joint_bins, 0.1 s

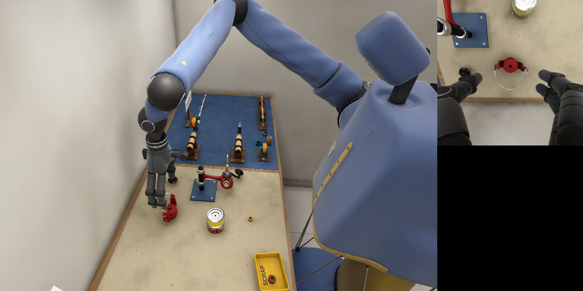R joints 123 2 -109 99 -68 30 90, 659 190 140, -1 -1 -100, -13 99 0, 107, tips 0 -66 176, 15 64 178, -15 64 178. Torso joints 512. Camera 327 718 781, 22 -76 -61, -96 -28 0

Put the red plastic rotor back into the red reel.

128 128 128 128 128 128 128 180 128 128 128 128 128 128 128 128 128 127
